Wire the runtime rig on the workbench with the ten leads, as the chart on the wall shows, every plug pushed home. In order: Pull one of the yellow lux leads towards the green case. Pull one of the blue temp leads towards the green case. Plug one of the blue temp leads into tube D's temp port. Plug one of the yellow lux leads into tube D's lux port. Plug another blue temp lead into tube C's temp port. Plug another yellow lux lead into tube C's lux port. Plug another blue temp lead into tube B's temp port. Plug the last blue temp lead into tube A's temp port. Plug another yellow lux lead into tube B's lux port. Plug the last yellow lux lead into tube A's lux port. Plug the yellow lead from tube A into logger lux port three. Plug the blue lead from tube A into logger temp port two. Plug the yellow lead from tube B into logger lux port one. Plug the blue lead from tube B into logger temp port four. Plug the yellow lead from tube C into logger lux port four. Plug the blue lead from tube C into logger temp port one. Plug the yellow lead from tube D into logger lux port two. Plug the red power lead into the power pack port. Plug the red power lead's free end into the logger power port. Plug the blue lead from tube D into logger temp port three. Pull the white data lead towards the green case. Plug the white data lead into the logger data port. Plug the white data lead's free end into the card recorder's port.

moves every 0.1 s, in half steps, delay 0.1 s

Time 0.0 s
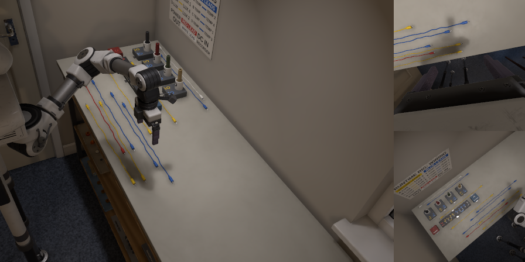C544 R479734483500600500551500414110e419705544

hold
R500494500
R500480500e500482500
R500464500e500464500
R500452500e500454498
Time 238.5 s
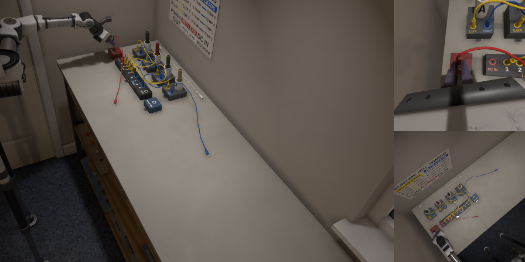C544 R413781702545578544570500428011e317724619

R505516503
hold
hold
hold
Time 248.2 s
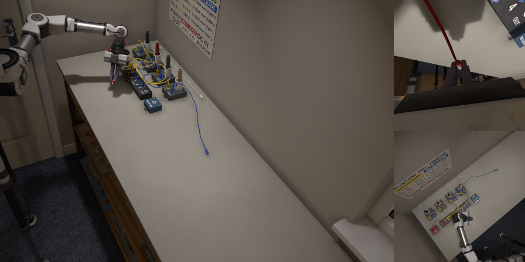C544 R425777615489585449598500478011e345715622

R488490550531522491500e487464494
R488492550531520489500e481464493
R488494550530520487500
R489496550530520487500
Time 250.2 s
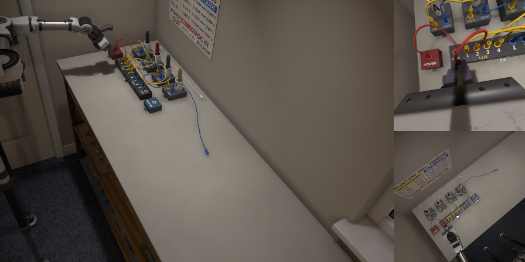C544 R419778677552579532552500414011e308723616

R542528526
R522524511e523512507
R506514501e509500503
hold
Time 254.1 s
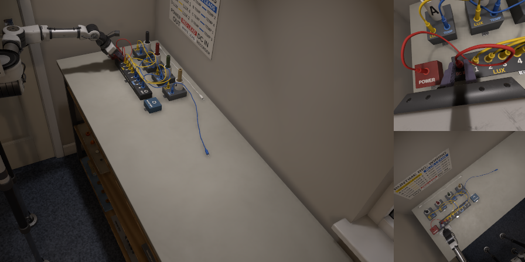C544 R426788683555577532549500413022e316731619

R444442462
R434444453e424464467
R431450444e421460460
R429462436e420468454
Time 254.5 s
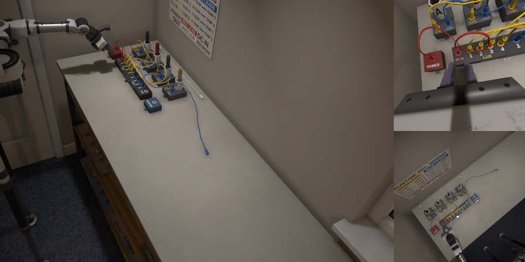C544 R415776676555577532550501413022e302724614

R427472432e423478449
R427478432e420484441
R429484430e426488439
R440488438e437492443
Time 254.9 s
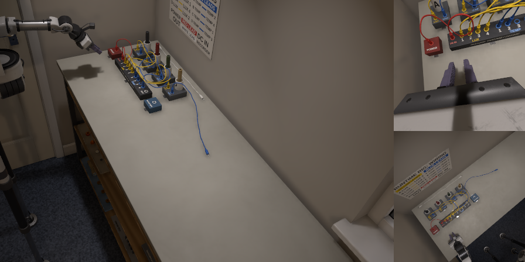C544 R399769662555577532550501413022e285718603

R452494453e452496453
R474498474e476496473
R493500491
hold
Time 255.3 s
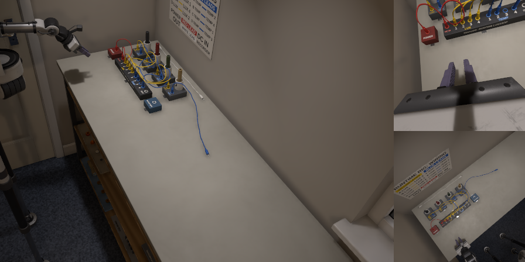C544 R389767652555577532550501413022e275717593

hold
B500499500
B502497500
R500500500 B505492500
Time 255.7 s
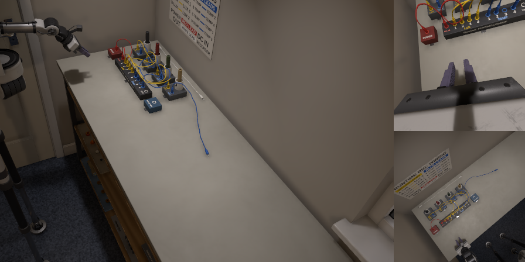C544 R389768651555577532549500413022e275717593

B508486500
B511480500
B514475500
B516471500
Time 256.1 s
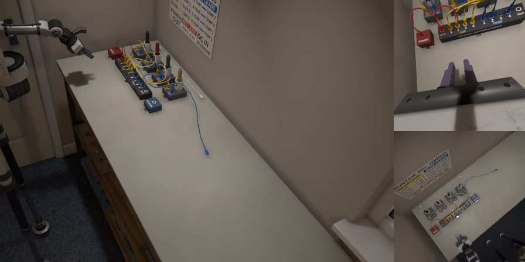C544 R396768647556577532549500413022e280717590

B518467500
B520464500
B522461501
B523459501
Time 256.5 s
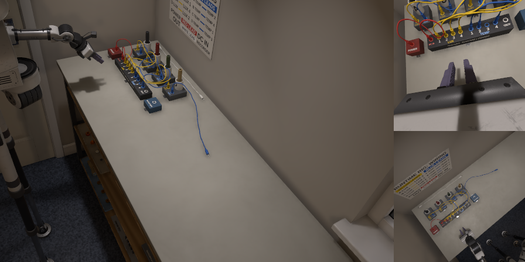C544 R410768638555577532549500413022e294717581

B523458500
B523458500
B523459500
B522461500
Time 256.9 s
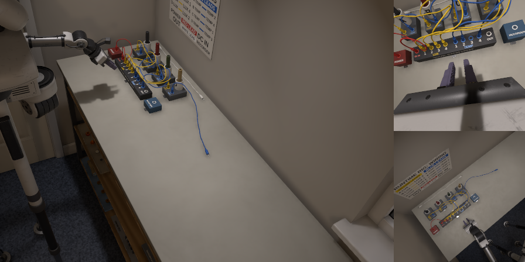C544 R428768628555577532550501413022e312717570

B521463500
B519466501
B517470501
B514475500
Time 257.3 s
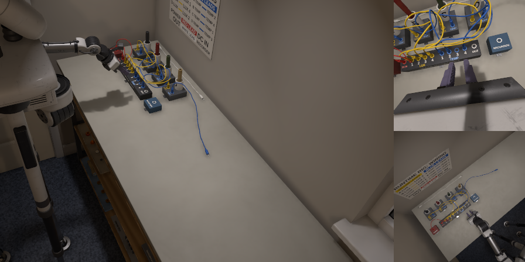C544 R443768618555577532550501413022e328717561

B511479500
B508484500
B506490500
hold
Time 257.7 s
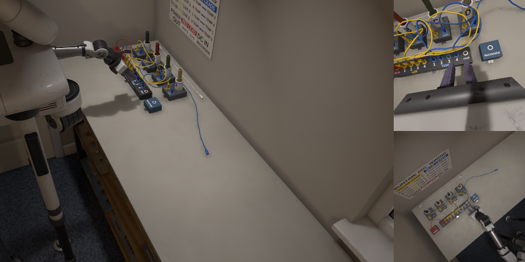C544 R451768613555577532550501413022e337717555

hold
hold
hold
hold
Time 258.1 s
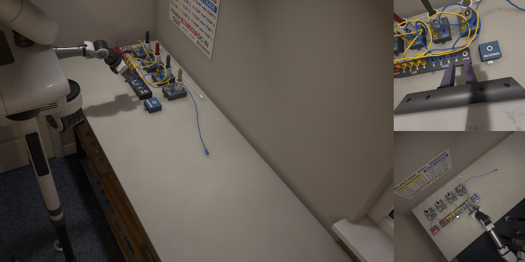C544 R451768613555577532550500413022e338717554

hold
hold
R518502483497496505500
R537504466493490509500
R553506451490484516500
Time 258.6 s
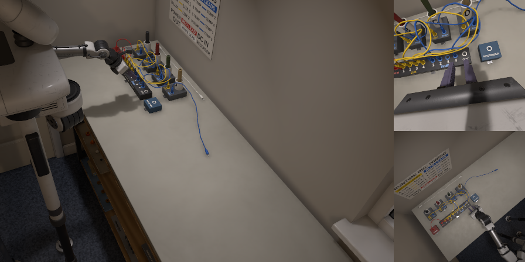C544 R453768612554578532551500414022e339716555

R562506444485478521500e581436554
R564506444483476523500
R560506444481476523500
R557504449479474521500
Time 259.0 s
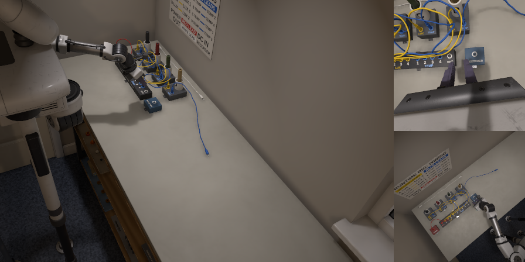C544 R465769600538587531563500422022e355704566

R553504451479474521500
R552506454479476519500e595504540
R550506456478476517500e586518535
R548506456476476516500
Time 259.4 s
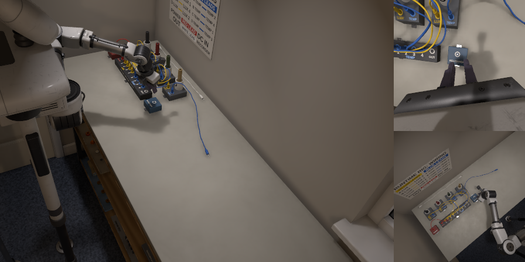C544 R477770590518596522577500436022e377700576

R546504459474476516500
R544504459474476516500
R545506461474476514500
R547506460474476512500
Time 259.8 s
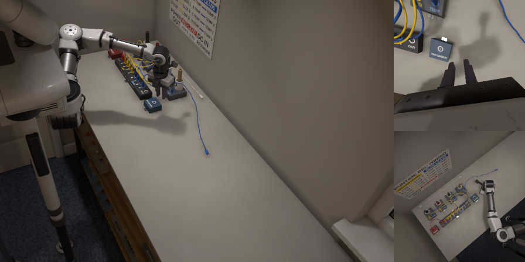C544 R487771580503600505587500451022e395703581

R545506461473474510500e563516504
R545506461473474510500e557520503
R545506463473476508500e551524502
R547508462473476506500
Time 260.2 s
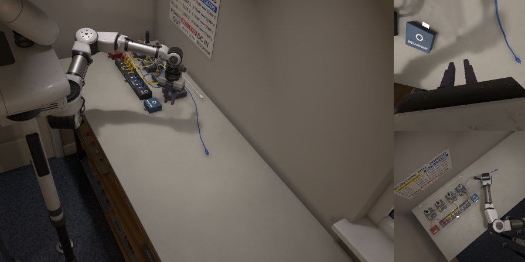C544 R497772572495599485595500469022e409707582

R547508460472476504500
R547508460470476505500
R547508460470476503500
R548510458472474500500e530536499
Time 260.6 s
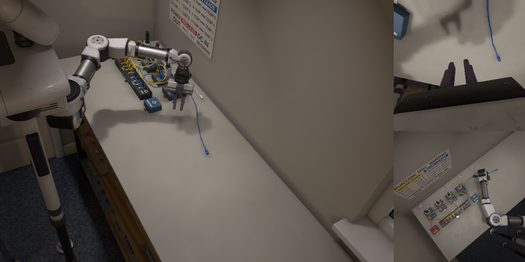C544 R507774563495593463599500486022e419715582

R548512458472474500500e524536498
R550514456471476498500e526544498
R554516455471476496500e518550497
R557518451471474496500e517550495
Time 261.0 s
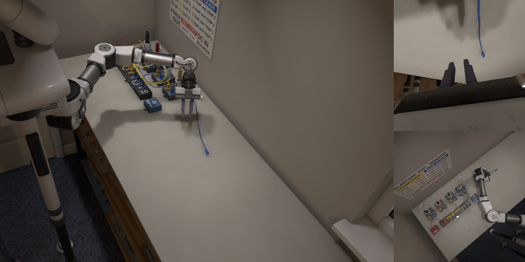C544 R517777554503583444600500505022e425723582

R561522448471474494500e517554493
R566532441473478494500e527556490
R566544439479480493500e530556487
R553546449487488496500
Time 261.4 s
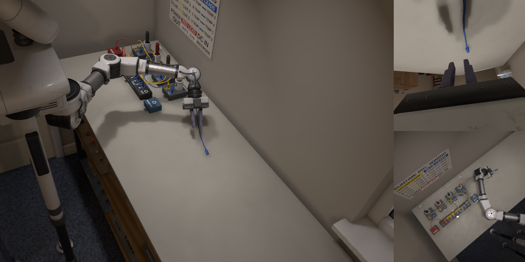C544 R531782542517569429597500523022e431735580

R531540465
R513528482
hold
hold
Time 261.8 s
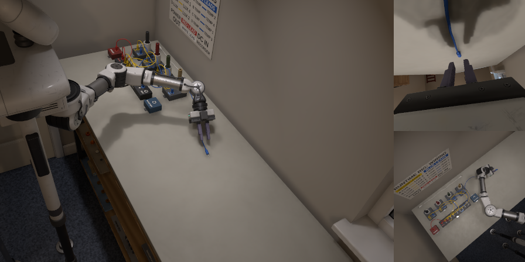C544 R539790534521564426596501528022e436742577

hold
hold
hold
R498500502
hold
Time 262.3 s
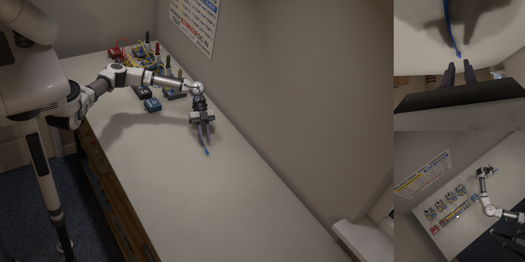C544 R539790534521564426596500528022e436742577

hold
hold
R506514475
R513526453
R513532451
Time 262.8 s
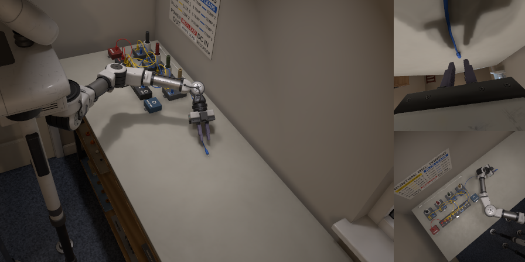C544 R539791532521564427596500528022e436743577

R509532466
R505526479e509508495
R503518491
R502508498
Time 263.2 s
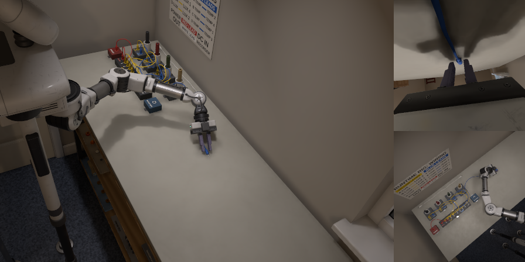C544 R541798524521564426596500528022e439746575

hold
hold
R500502500500500500479
hold
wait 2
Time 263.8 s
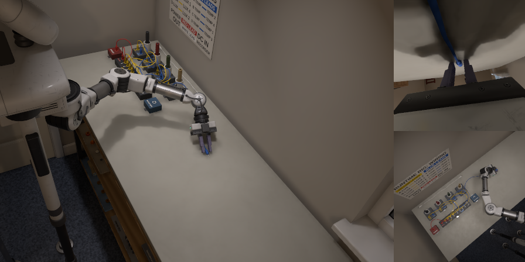C544 R541799524521564426596500528022e439746575

hold
hold
hold
hold
R498480502
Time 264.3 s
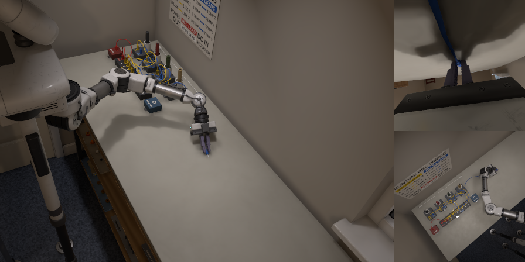C544 R541799524521564426596500528011e439746575

R493456507
R477434522504504501500
R459426539510510502500e475438520
R445432553517516504500
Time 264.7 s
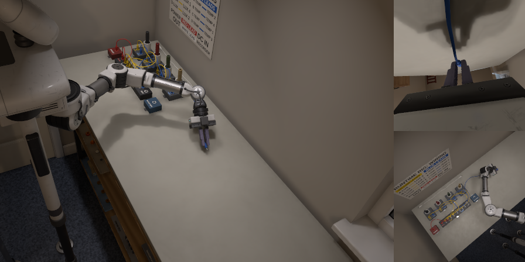C544 R538788527520566428596500526011e437742577

R436448560523522505500
R435462563527524506500
R438472560527524506500e477440508
R442480557527524504500e476444504
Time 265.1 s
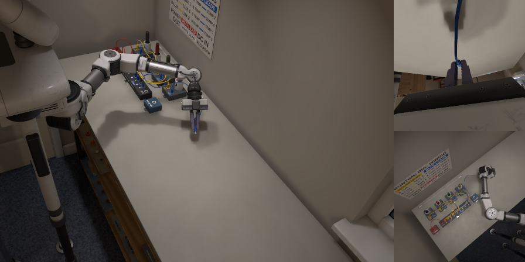C544 R524778541507579439599499511011e430728581

R444486555529524502500e474452504
R445492551529524502500e470458503
R447490551528526500500
R447494549528526498500
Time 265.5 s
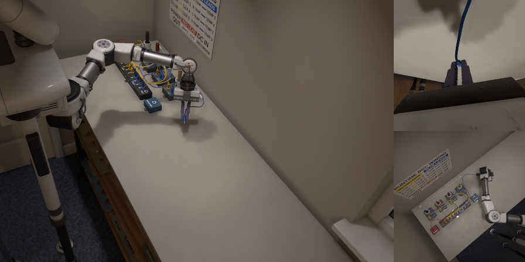C544 R512775552497590456600500493011e424717582

R449494550528524498500
R451496548528524496500
R451498548527524494500e453466499
R451500548527522492500e449466498
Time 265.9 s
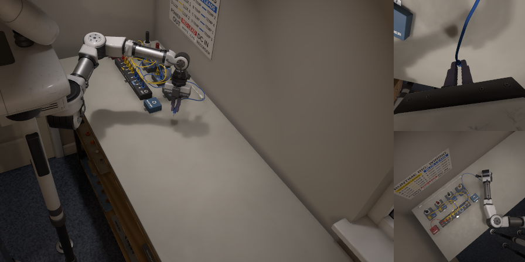C544 R501774563494597476597500474011e416711582

R452500546527522492500
R452500546527524490500
R453500548527524490500
R451500548526524488500e430484491
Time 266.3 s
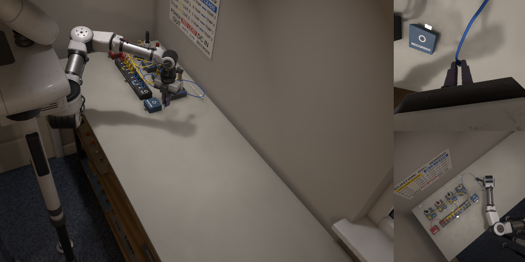C544 R491774573499600497591499458011e403705582

R451502548524524488500e425486487
R451502550524524486500e417492484
R451502550524524484500
R449502552522522483500
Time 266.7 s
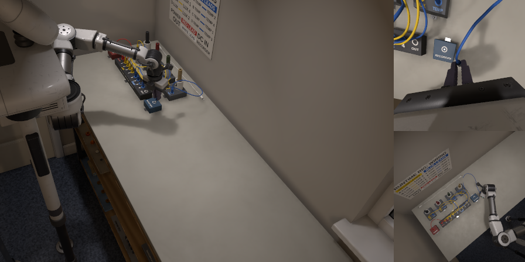C544 R480774584511598515581500442011e387702579

R450504554522522483500
R448504557522524483500e404522466
R447504561519524481500e403524458
R443504565519524479500
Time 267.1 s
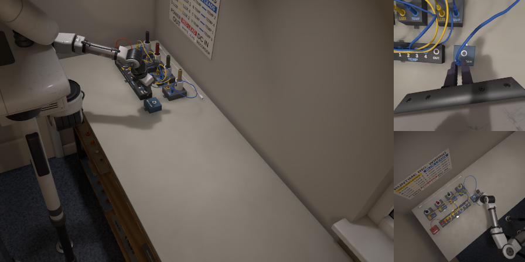C544 R469775596528592527570500428011e366706573

R442504570519524479500
R441504576517522479500e419554450
R442504582515520479500e432552452
R451506590511516482500e459550470
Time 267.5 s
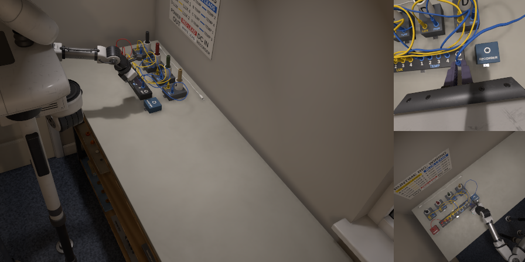C544 R457776612547583532556500417011e346716563

R468512592508512489500e487546492
R503520572505506495500e519534519
R534526547e538524535
R534526525e533510529
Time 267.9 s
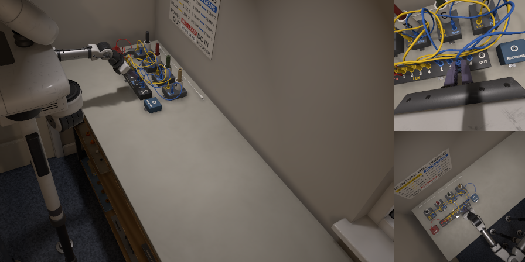C544 R453779629556577532550500413011e343726561

R516524510
R504512501
hold
R502502500
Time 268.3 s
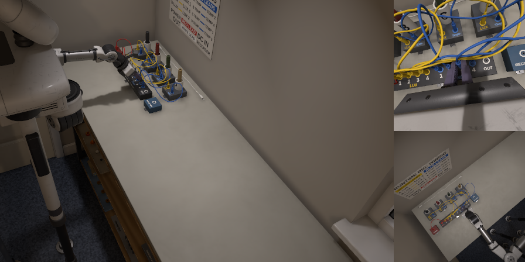C544 R457783632555577532550500413011e348728565

hold
hold
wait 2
R502506500
R502512500498500498500
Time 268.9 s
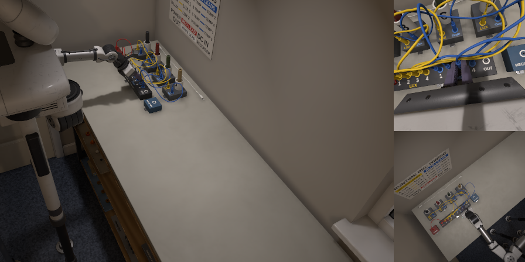C544 R457783631555577532550500413011e348728565

R502512500
R500510500
R500508500
R500508502
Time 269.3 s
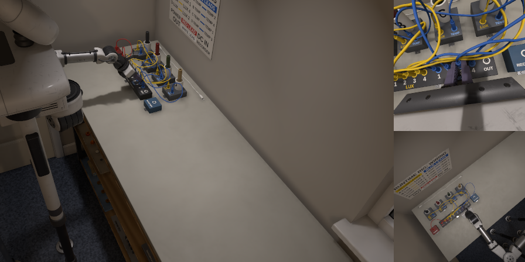C544 R457786631556577531550499413011e348730565

R500508502
R500508500
R500508500
hold
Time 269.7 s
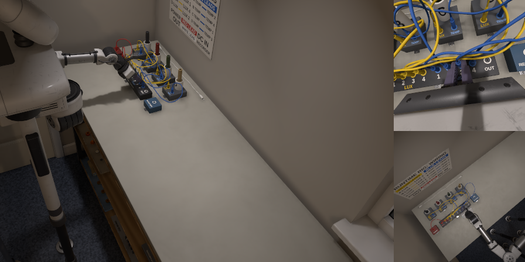C544 R457787632556577531550499413011e348731565

hold
R500514500
R500524498500500502500
R500528498
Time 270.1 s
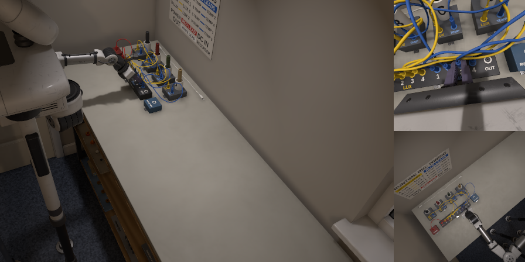C544 R457788632556576532550499413011e348732565

R498530498
R498530498
R498520498
R500514498
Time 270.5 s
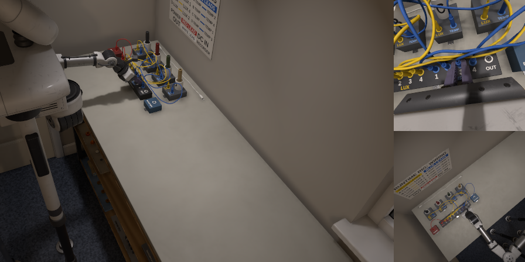C544 R457790632557575533550500413011e348734564

R500508500e507486507
R500504500
R500500500
hold
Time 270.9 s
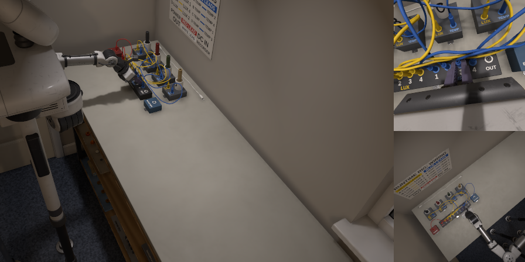C544 R457790632556576532550500413011e348732565

hold
R500500500498500500511
hold
hold
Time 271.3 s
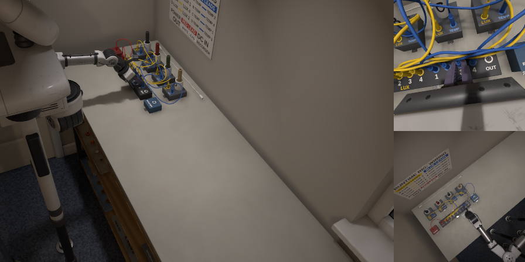C544 R457790632556577531550499413011e348732565

hold
hold
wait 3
R487482492
R473462484
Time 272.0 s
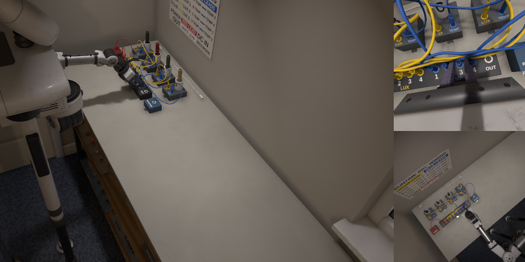C544 R457790632556577531550499413022e348732565

R462438477
R458420474500502502500
R469412468501508504500e471446470
R488412459499514506500e487442482
